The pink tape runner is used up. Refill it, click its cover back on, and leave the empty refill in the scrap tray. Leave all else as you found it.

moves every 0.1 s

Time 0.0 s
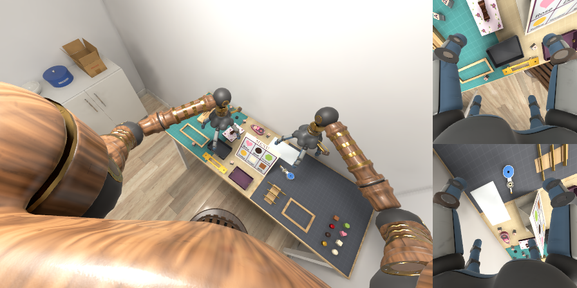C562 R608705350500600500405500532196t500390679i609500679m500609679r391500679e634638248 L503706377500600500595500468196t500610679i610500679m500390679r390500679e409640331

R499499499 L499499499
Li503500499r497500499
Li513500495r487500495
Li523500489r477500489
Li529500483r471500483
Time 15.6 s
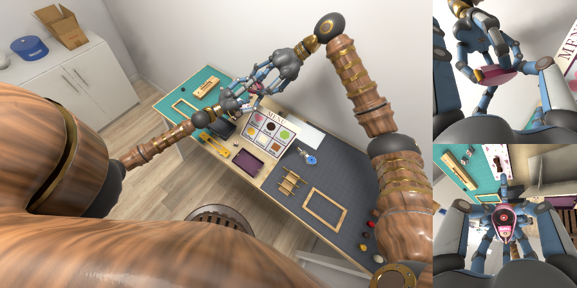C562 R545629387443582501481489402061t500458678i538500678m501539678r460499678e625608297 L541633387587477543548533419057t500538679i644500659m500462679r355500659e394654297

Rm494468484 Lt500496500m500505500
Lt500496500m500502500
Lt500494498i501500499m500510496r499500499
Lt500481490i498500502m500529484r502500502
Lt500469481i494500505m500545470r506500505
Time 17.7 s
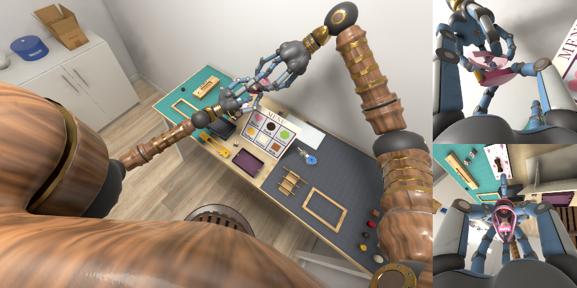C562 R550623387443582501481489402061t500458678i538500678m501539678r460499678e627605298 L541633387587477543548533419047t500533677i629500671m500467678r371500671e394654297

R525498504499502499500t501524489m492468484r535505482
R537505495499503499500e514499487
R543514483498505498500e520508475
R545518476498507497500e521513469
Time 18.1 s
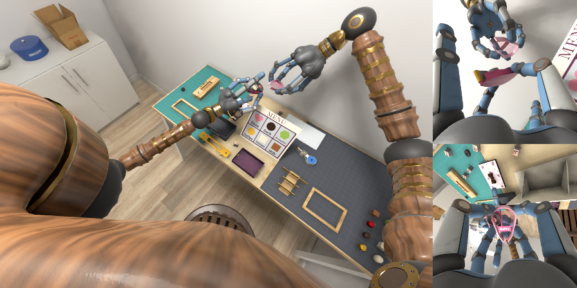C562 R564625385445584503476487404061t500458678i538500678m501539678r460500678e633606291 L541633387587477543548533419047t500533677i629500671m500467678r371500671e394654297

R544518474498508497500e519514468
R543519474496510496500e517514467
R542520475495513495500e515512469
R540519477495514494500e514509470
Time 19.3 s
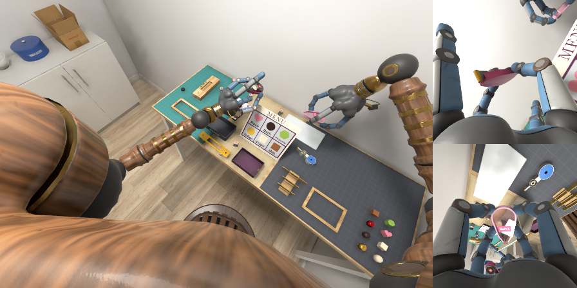C562 R612649359475596511417484446061t500458678i538500678m501539678r460500678e650613255 L541633387587477543548533419047t500533677i629500671m500467678r371500671e393654297

R523515484494516493500e509493487
R524516482495516493500e512487484
R526518480495516493500e509492483
R528522477494516493500t501524489i468494485r535506482e504502482
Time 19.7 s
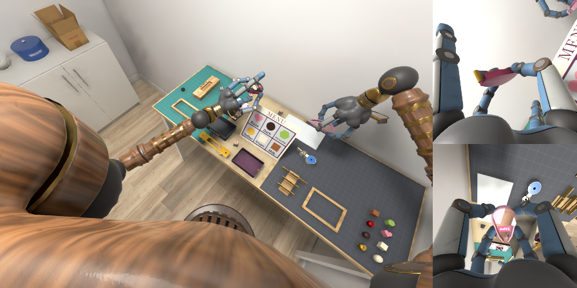C562 R622656352486599509406489467061t500458678i538500678m501539678r460500678e654611247 L541633387587477543548533419047t500533677i629500671m500467678r371500671e393654298

R530526473494515494500e501508479
R530528471496514495500e500510475
R530530470496512495500
R528532469497509496500
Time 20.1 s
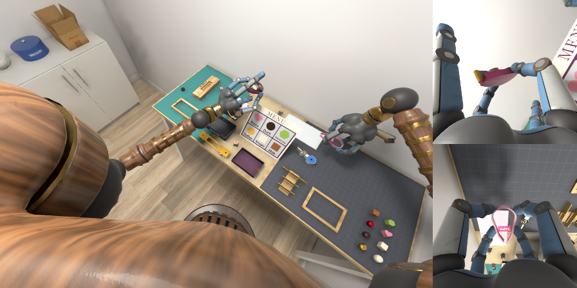C562 R637670338495600503401496490061t500458678i538500678m501539678r460500678e654615235 L541633387587477543548533419047t500533677i629500671m500467678r371500671e393654298

R526533470497507496500
R523535472497507497500
R518537475498506497500
R510534485
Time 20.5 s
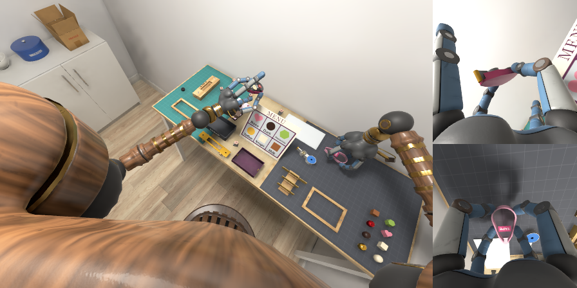C562 R646685328499600500400499499061t500458678i538500678m501539678r460500678e651621223 L541633388587477543548533419047t500533677i629500671m500467678r371500671e393654298

R502526495
R499514499
hold
Rt500523490i467500483m499466483r534500483
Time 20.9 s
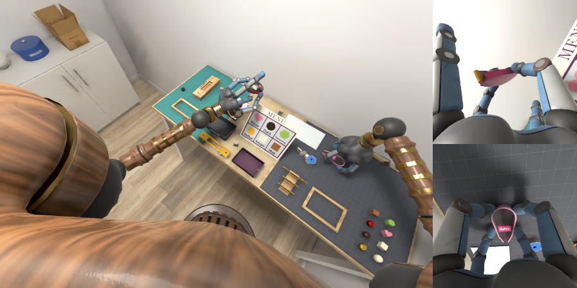C562 R648692327500600500400500499061t500458678i538500678m502539678r460500678e650624222 L541633388587477543548533419047t500533677i629500671m500467678r371500671e394654298

hold
Rt500517493i475500488m499474488r527500488
Rt500506498i491500497m499491497r509500497
Rt500499500i500499500m499500500r499500500
Rt500499500i501499500m499501500
Rt500499500i501500500m499502500r498501500
Rt500498500i502500500m499502500r498501500
Rt500494500i508500500m499508500r492501500
Rt500492501i511499501m498510501r491501501
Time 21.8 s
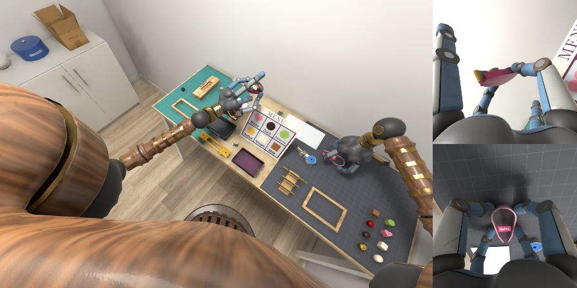C562 R648692327500600500400500499070t500454678i542500677m501543677r456500678e650624222 L541633388587477543548533419047t500533677i629500671m500467678r371500671e394654298

Rt500491501i513499501m498511501r490501501
Rt500491501i511499501m498510501r491501501
R498499500t500493501i509500501m499508501r493500501
R498488500t500498501i504500501m499504501r496500501
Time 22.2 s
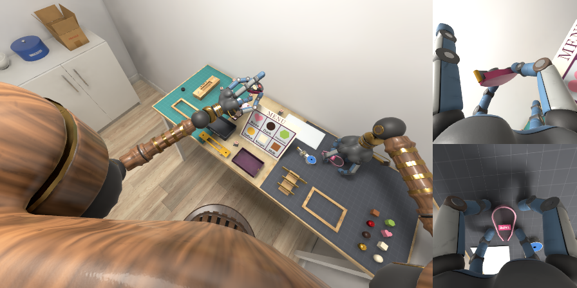C562 R647691327500600500400500499089t500445679i553500678m499553678r448500678e650624222 L541633388587477543548533419047t500533677i629500671m500467678r371500671e393654298

R497474502t500507499i491500499m500491499r509500499
R491463511501497501500t500518495i476500493m501476493r524500493e510483514
R483459521502494502500t500501500i500500501m501500500r501500500
R476461529502492503500t500497502i505500502m500506502r494500502
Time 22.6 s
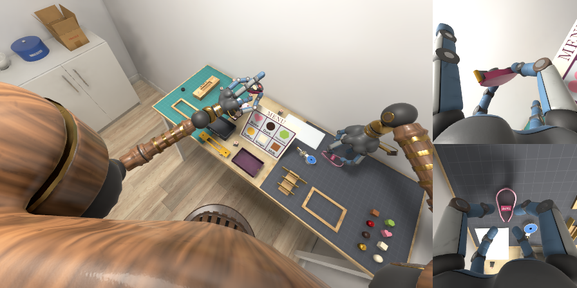C562 R643676333498600502400498494068t500454677i542500677m500542676r459500676e653618227 L541633388587477543548533419047t500533677i629500671m500467678r371500671e393654298

R471465533502491504500t500493503
R468469533503490504500
R466471533504489504500
R464472532504488505500
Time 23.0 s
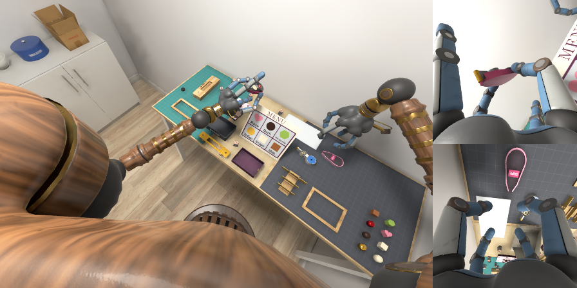C562 R630664346492600505402494480080t500450679i549500679m500550679r451500679e654613242 L541633387587477543548533419047t500533677i629500671m500467678r371500671e393654298

R463474532504487505500e497488535
R463476531505485506500e496489533
R463477530506483506500e494491531
R464479527506483507500e493493529
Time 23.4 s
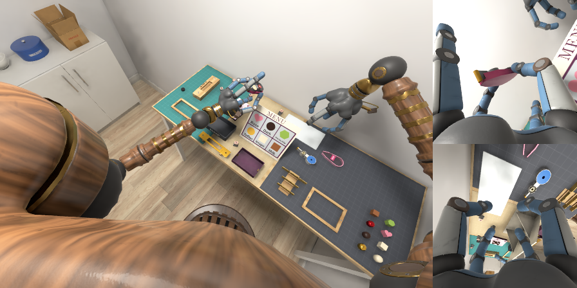C562 R612652362481598509412487454080t500450679i549500679m500550679r451500679e653609256 L541633387587477543548533419047t500533677i629500671m500467678r371500671e393654297

R465479525506483507500
R466481523506483507500 Lt500468481i499500500m499548467
R466482522506483506500
R467482521506484506500 Li499500501
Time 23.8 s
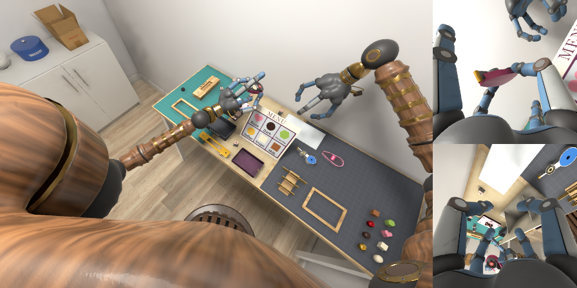C562 R597644373469595510429484432081t500450679i549500679m500550679r451500679e649606268 L541633387587477543548533419047t500533677i628500671m499467678r371500671e393654297

R466482519506484507500 Li495500503
R466482518506483507500e488493526
R465481518506483506500e487491527 Li498500501
R464479517506483506500e485492528 Li499500501
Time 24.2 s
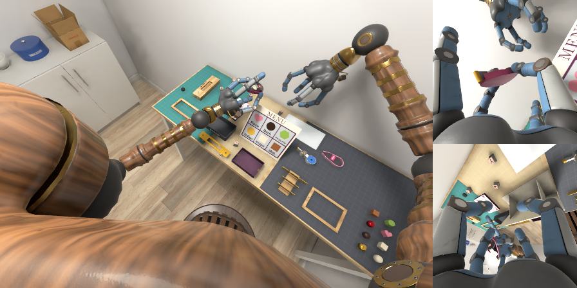C562 R582636381458590508450485415081t500450679i549500679m500550679r451500679e644603279 L541633387587477543548533419047t500533677i624500674m499467678r371500671e393654297

R462479516505483507500e483492529 Li498500501m501548467
R459477515505484507500e481491530 Li499500500
R456474513505484506500e479490529 Li502500498
R454473508505485506500e480491526 Li500500499
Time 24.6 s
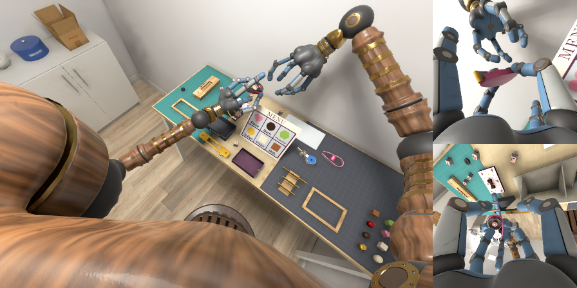C562 R563625388448585502475487404081t500450679i549500679m500550679r451500679e636599292 L541633387587477543548533419047t500533677i624500673m499467678r371500671e393654297

R455476502505487505500 Li497500502
R464489498504491504500 Li494500503m501548467
R476502496502495503500
R489506497
